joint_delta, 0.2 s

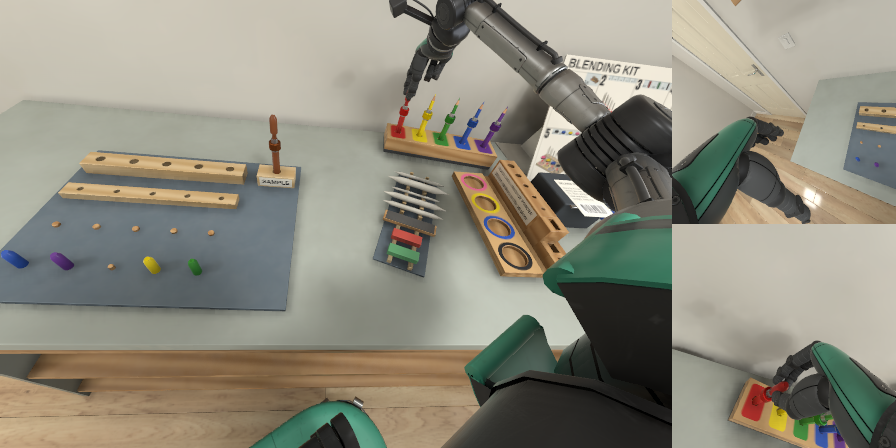R joints 92 70 -65 71 56 -73 45, 616 -578 956, 6 1 -100, 72 -70 4, 6, tips 16 35 124, 24 56 126, 6 56 125, -10 43 56, -22 42 51. L joints 147 49 -79 82 84 -114 45, 484 288 1289, 0 0 -100, -95 -30 0, 96, tips 15 12 123, 21 -106 124, 4 -106 125, -13 -107 122, -28 -104 102. Torso joints 175. Base. Head -32 39. Camera 163 -46 1214, 51 -42 -76, -52 -84 11

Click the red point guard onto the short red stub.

R506498504498500491495503t500498500i500502500m500502500r500500500l501500501 L501500500500500500500500 B500500500 E500500
